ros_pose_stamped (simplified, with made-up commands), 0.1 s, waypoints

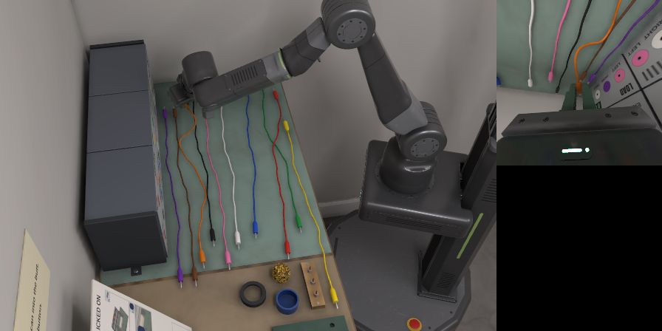R 689 32 82, 36 -34 -87, 68 73 0, 10. Base. Camera 263 1071 1130, 15 -63 -77, -97 -22 -1
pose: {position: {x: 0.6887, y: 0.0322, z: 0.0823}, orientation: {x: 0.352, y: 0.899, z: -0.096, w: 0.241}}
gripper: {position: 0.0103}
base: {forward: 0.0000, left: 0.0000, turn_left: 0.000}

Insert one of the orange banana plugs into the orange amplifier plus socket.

pose: {position: {x: 0.6515, y: 0.1075, z: 0.0881}, orientation: {x: 0.180, y: 0.950, z: -0.046, w: 0.252}}
gripper: {position: 0.0000}
base: {forward: 0.0004, left: -0.0004, turn_left: 0.000}
